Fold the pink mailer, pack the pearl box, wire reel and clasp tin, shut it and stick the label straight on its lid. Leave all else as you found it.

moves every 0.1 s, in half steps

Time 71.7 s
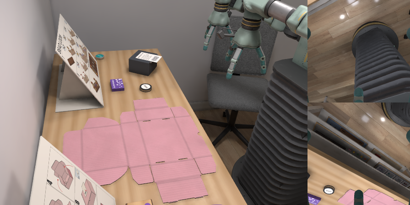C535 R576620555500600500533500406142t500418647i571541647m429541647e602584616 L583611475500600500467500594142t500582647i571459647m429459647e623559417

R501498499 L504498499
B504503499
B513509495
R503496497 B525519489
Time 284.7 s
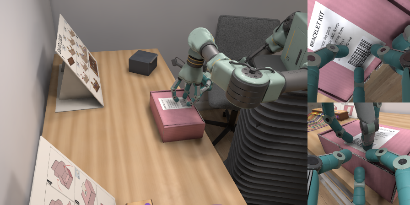C535 R546649485448510415434558548026t500479646i518510646m482512647e622670581 L535645472485599497529507595042t500531648i522487647m474486648e567590408

R499476552500482500500m500499499 L502464487t500504501m498499501e503488494
R490466569500474500500m500498499 L509452462t500494499m504501499e516478470
R482464576500470500500 L516448434t500492498m506501498e529474443
R480460578500470500500m499499500 L522444415t500492498m506502498e540470428
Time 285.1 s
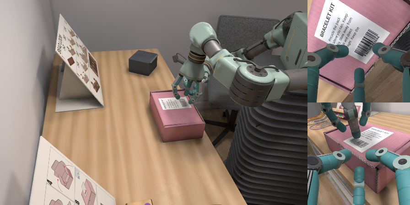C535 R545645495459511409429558539025t500479646i518510646m483511646e617660595 L536639467485599497529508595041t500530648i522487647m474486648e569586403

R480458576500470500500 L525444406t500496498
R481456577499468501500 L527442405
R481456577499468501500 L526444403
R482460578497468500500 L524444405
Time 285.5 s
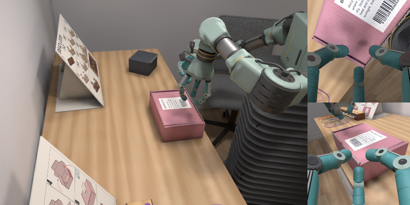C535 R541638508476511404423558526025t500479646i518510646m482510646e613651602 L540629451484599497529508595036t500526646i522487647m478487647e578581390

R484464566499474501500 L522452420
R490476542499482501500 L515468451
R496488517500492500500
L503496497
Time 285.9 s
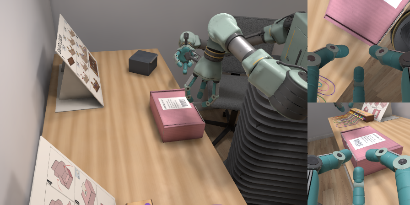C535 R539634517488510401420558515025t500479646i518510646m482510646e609645604 L543623440485599497529508595036t500526646i522487647m478487647e585578382

R503500500
hold
hold
hold
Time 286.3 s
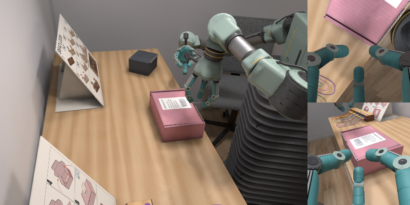C535 R539634517488510401420558516025t500479646i518510646m482510646e609645604 L543623440485599497529508595036t500526646i522487647m478487647e585578382

hold
hold
hold
hold
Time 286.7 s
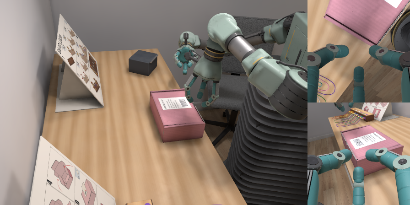C535 R539634517488510401420558516025t500479646i518510646m482510646e609645604 L543623441485599497529508595036t500526646i522487647m478487647e585578382

hold
hold
hold
hold
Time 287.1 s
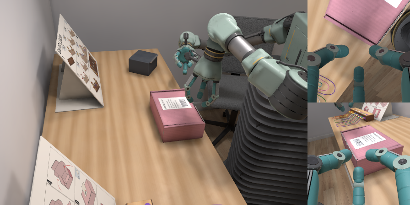C535 R539634517488510401420558516025t500479646i518510646m482510646e609645604 L543623441485599497529508595036t500526646i522487647m478487647e585578382

done
